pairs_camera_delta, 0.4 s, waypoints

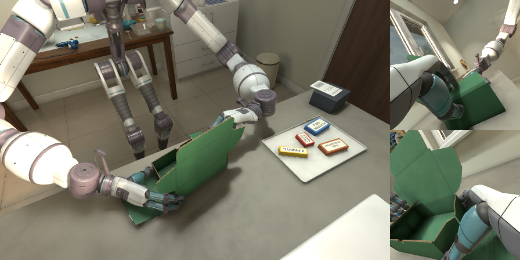R -97 180 715, 74 -5 67, 61 48 -63, 119, tips 20 -24 146, 31 137 148, 6 136 152. L 72 45 754, -54 83 11, 53 23 82, 46, tips 21 -21 153, 30 -87 155, 6 -87 155. Base. Camera 1420, -5 -72 -69

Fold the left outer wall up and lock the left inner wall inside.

R: position x=+1 y=+0 z=+1 rotation rx=-0.3 ry=+0.0 rz=-0.2 thumb thumb_x=-5 thumb_y=+21 thumb_z=+5 index index_x=+1 index_y=-17 index_z=+5 middle middle_x=-1 middle_y=-18 middle_z=+3 | L: position x=-2 y=+13 z=+9 rotation rx=+11.4 ry=+8.8 rz=-10.0 grip=-4 thumb thumb_x=+0 thumb_y=+1 thumb_z=+0 index index_x=+0 index_y=+8 index_z=+0 middle middle_x=+0 middle_y=+1 middle_z=-1 | base forward=+0 left=+0 turn_left=+0.0
